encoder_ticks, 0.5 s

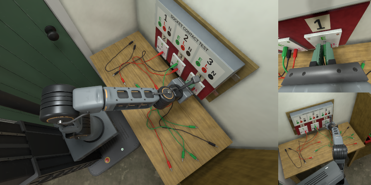R joints 24 11 108 -97 -19 -94, 596 -166 950, 86 -2 -50, -2 -100 0, 12. Torso joints 315. Base. Camera 294 -270 1541, 15 33 -93, 82 -56 -7
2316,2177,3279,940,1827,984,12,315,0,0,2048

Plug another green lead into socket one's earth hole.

2308,2202,3248,936,1833,991,0,315,0,0,2048
